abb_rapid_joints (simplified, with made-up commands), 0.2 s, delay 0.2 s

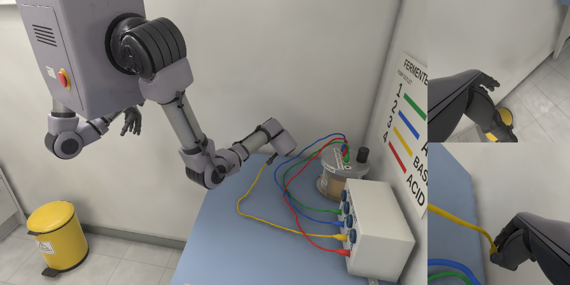R joints 11 4 84 47 -47 -93, 606 -211 91, 65 -7 -76, 37 90 23, 7, tips 14 28 125, 21 53 126, 5 49 125, -12 42 56, -28 39 52. L joints -24 -3 136 -19 -105 16, 211 307 154, -47 -1 -88, -78 -47 42, 96, tips 15 12 123, 26 -105 124, 5 -106 125, -16 -106 122, -40 -102 103. Torso joints 573. Base. Camera -289 -712 713, 61 62 -50, 70 -72 -4
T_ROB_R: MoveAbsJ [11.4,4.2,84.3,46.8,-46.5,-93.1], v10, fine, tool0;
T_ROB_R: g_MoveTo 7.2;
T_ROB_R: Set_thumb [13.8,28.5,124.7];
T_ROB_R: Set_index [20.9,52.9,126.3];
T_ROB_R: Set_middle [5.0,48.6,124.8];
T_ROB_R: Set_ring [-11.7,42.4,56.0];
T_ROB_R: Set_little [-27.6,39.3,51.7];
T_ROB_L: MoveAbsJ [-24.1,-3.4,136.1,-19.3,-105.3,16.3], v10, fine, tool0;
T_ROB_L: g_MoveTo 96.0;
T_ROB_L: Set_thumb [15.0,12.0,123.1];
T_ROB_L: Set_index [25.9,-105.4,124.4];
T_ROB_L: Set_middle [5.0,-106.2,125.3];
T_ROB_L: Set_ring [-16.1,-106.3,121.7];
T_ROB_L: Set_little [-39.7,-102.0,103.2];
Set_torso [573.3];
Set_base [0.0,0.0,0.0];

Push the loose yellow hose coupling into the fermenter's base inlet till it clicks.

T_ROB_R: MoveAbsJ [8.3,3.3,99.3,29.6,-59.3,-53.8], v400, fine, tool0;
T_ROB_R: g_MoveTo 0.0;
T_ROB_R: Set_thumb [16.8,53.5,116.7];
T_ROB_R: Set_index [19.9,36.9,120.3];
T_ROB_R: Set_middle [5.0,38.5,119.9];
T_ROB_R: Set_ring [-11.7,43.1,55.3];
T_ROB_R: Set_little [-27.5,40.0,51.0];
T_ROB_L: MoveAbsJ [-24.1,-3.5,136.1,-19.4,-105.3,16.3], v10, fine, tool0;
Set_base [-0.1,-0.1,0.0];
